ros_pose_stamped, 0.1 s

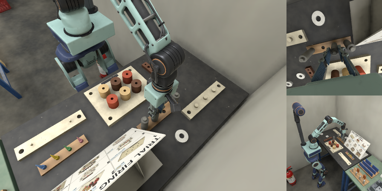R 601 -17 91, 1 0 -100, -3 -100 0, 29. Base. Camera 751 -252 628, -38 39 -84, 69 73 3
pose: {position: {x: 0.6008, y: -0.0168, z: 0.0906}, orientation: {x: -1.000, y: 0.014, z: -0.003, w: 0.001}}
gripper: {position: 0.0287}
base: {forward: 0.0000, left: 0.0000, turn_left: 0.000}

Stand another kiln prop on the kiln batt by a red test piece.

pose: {position: {x: 0.6007, y: -0.0168, z: 0.0951}, orientation: {x: -1.000, y: 0.013, z: -0.003, w: 0.001}}
gripper: {position: 0.0000}
base: {forward: -0.0002, left: -0.0001, turn_left: 0.000}
